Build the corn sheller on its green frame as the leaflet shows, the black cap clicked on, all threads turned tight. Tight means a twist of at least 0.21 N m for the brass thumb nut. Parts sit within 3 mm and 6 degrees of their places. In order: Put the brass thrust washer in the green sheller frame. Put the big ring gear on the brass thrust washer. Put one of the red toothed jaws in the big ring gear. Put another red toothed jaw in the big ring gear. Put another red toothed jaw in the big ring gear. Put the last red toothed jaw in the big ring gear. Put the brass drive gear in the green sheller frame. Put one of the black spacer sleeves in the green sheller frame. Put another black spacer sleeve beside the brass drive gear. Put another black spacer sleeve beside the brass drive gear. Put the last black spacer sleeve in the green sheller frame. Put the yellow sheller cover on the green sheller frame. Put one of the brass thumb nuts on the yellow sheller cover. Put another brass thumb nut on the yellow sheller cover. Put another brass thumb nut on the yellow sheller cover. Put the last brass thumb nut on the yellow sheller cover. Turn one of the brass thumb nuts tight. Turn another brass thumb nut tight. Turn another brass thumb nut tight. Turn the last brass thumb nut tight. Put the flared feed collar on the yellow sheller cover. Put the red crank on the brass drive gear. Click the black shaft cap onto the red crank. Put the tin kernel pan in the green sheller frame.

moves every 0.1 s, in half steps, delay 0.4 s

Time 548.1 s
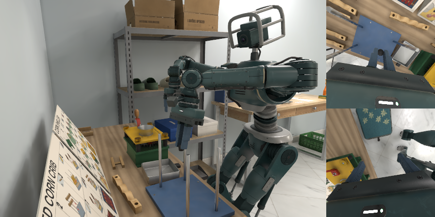C513 R515571539500600501592500540094e535505610 L512570407483598487444501583017e595513399

L455500599501528503500
L455500599501528503500e443490545
L457500600501528505500e446490547
L458498598501526505500
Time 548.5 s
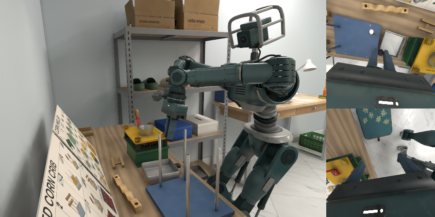C513 R515571539500600501592499540094e535505610 L502570429479598492463500593017e583511405

L457498600500528504500
L454498601499528506500
L457500600500526507500
L457500600500528507500
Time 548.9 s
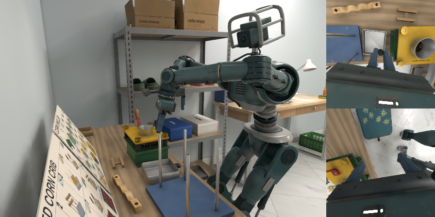C513 R515571539500600501592500540094e535505610 L492570451476597498484498599017e570510415

L457500600499528506500
L455498599499526506500
L458500598499526506500
L463510585498524508500
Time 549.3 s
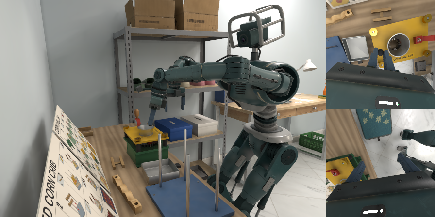C513 R515571539500600501592499540094e535505610 L483570473472596503505498600017e559510428

L469520568500518507500
L482524538500510504500
L496522511
L500514500
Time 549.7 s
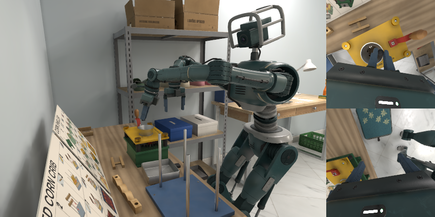C513 R515571539500600501592499540094e535505610 L473570495470595508526500597017e550513446

hold
hold
hold
hold
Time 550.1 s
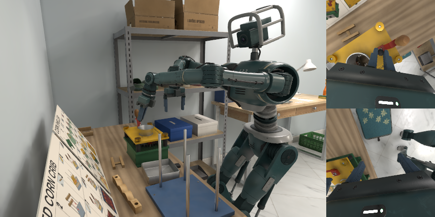C513 R515571539500600501592499540094e535505610 L469575505467594510534502594017e547517454

hold
L499504502503500499500
L499508506
L500514504
L501516503
L500516500
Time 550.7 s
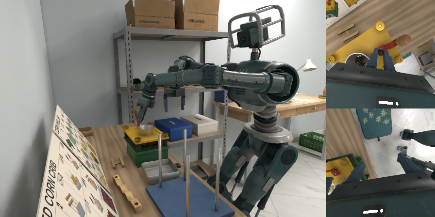C513 R515571539500600501592499540094e535505610 L469575505467594510534501594017e547517454

L498514499
L500510500
hold
hold
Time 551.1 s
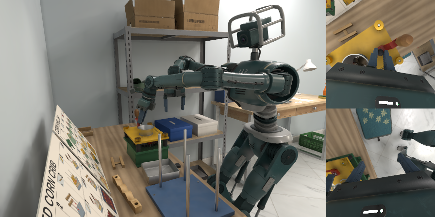C513 R515571539500600501592499540094e535505610 L469578505468594511534500594017e546519454

L500500500501500498500
hold
hold
L500506500
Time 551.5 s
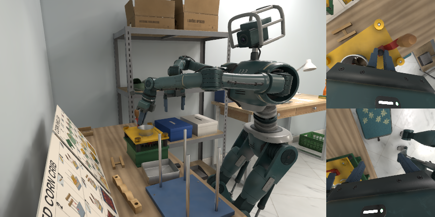C513 R515571539500600501592499540094e535505610 L469580505467594511534500594017e546520454

L500512500
L500514500
L501520498
L501526498
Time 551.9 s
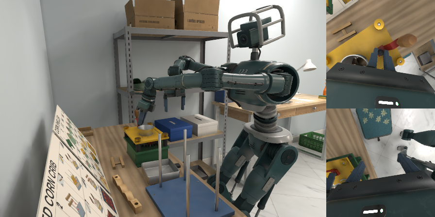C513 R515571539500600501592499540094e535505610 L469580505468594512534500594017e546520454

L501530498
L501532498
hold
hold
